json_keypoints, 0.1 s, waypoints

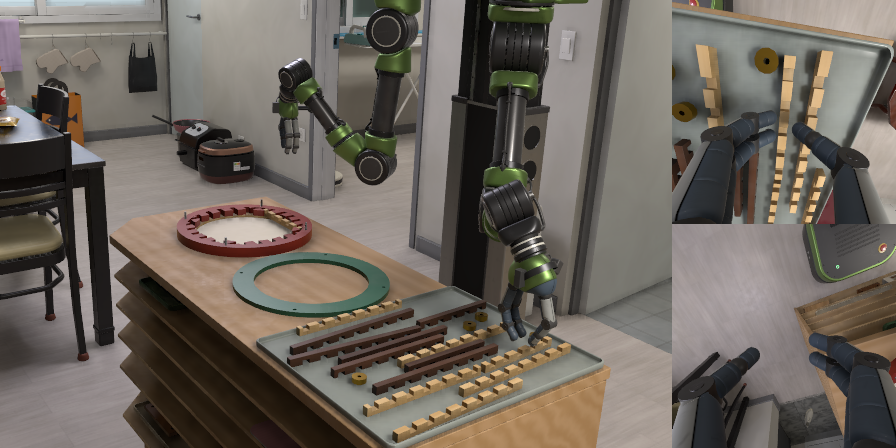R 219 -520 969, 0 0 -100, 27 96 0, 54, tips 0 -36 145, 12 35 147, -12 35 147. L 446 632 887, 0 0 -100, -4 100 0, 17, tips 0 18 146, 12 -16 147, -12 -16 147. Base. Camera 1503 1486 1527, -56 -76 -32, -81 58 3
{"right": {"points": [219.0, -519.9, 1088.5, 209.1, -555.2, 968.5, 229.0, -484.1, 968.6], "thumb": [0.0, -35.7, 145.4], "index": [11.5, 35.3, 146.8], "middle": [-11.5, 35.3, 146.8]}, "left": {"points": [445.4, 632.4, 1007.0, 445.0, 650.5, 886.9, 446.3, 613.8, 887.0], "thumb": [0.0, 17.7, 145.6], "index": [11.5, -16.3, 146.7], "middle": [-11.5, -15.9, 146.7]}, "base": [0.0, 0.0, 0.000]}

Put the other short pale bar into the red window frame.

{"right": {"points": [219.1, -519.8, 1088.5, 209.2, -555.1, 968.5, 229.1, -484.2, 968.6], "thumb": [0.0, -35.6, 145.1], "index": [11.5, 35.1, 146.1], "middle": [-11.5, 35.1, 146.1]}, "left": {"points": [445.3, 632.5, 985.7, 445.0, 650.8, 865.7, 446.3, 613.9, 865.8], "thumb": [0.0, 17.8, 145.6], "index": [11.5, -15.9, 146.6], "middle": [-11.5, -16.0, 146.7]}, "base": [0.1, 0.0, 0.000]}
